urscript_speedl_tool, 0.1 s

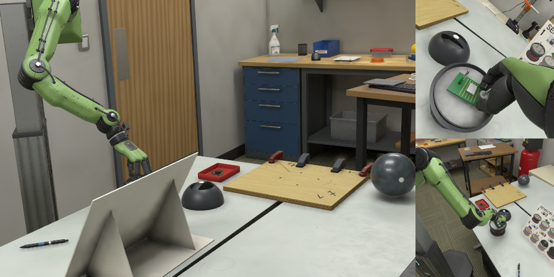R -263 600 1783, -1 100 0, 82 1 -57, 26, tips 15 26 124, 24 68 125, 6 67 125, -10 40 64. Base. Camera 1446, -1 25 97, 100 5 0

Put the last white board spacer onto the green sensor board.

speedl(in_tool([0.000, 0.000, 0.000, 0.00, 0.00, 0.00]), a=5)
rq_move(185)
set_thumb([0.000, 0.000, 0.000])
set_index([0.000, 0.000, 0.000])
set_middle([0.000, 0.000, 0.000])
set_ring([0.000, -0.001, 0.012])
set_base([0.000, 0.000, 0.00])
